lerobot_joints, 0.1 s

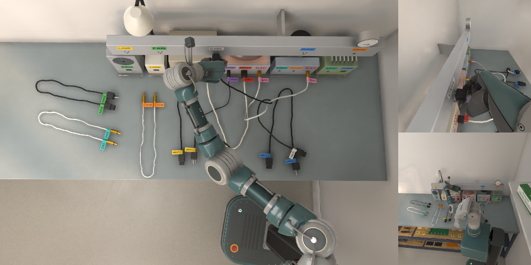R joints 62 25 42 54 -78 -102 123, 429 -691 1082, 5 -59 -80, -100 -2 -4, 12, tips 13 32 123, 16 73 126, 6 45 63, -10 43 56, -22 42 50. Torso joints 760. Base. Camera 416 -284 2125, 2 -13 -99, -98 -17 0
{"j1.pos": 61.6, "j2.pos": 24.9, "j3.pos": 42.1, "j4.pos": 54.4, "j5.pos": -78.1, "j6.pos": -101.9, "j7.pos": 122.9, "grip.pos": 13, "thumb_x.pos": 12.6, "thumb_y.pos": 31.8, "thumb_z.pos": 123.3, "index_x.pos": 16.1, "index_y.pos": 72.8, "index_z.pos": 126.0, "middle_x.pos": 6.0, "middle_y.pos": 45.0, "middle_z.pos": 63.0, "ring_x.pos": -10.0, "ring_y.pos": 43.0, "ring_z.pos": 55.9, "little_x.pos": -22.0, "little_y.pos": 42.0, "little_z.pos": 50.4, "t1.pos": 759.8, "forward.pos": 0.0, "left.pos": 0.0, "turn_left.pos": 0.0}

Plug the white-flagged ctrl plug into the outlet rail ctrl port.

{"j1.pos": 61.5, "j2.pos": 24.9, "j3.pos": 42.1, "j4.pos": 54.5, "j5.pos": -78.1, "j6.pos": -101.9, "j7.pos": 122.8, "grip.pos": 25, "thumb_x.pos": 14.1, "thumb_y.pos": 21.0, "thumb_z.pos": 123.9, "index_x.pos": 15.1, "index_y.pos": 78.6, "index_z.pos": 125.0, "middle_x.pos": 6.0, "middle_y.pos": 43.5, "middle_z.pos": 69.1, "ring_x.pos": -10.0, "ring_y.pos": 41.4, "ring_z.pos": 59.9, "little_x.pos": -21.5, "little_y.pos": 39.9, "little_z.pos": 54.0, "t1.pos": 759.8, "forward.pos": -0.1, "left.pos": 0.1, "turn_left.pos": 0.0}
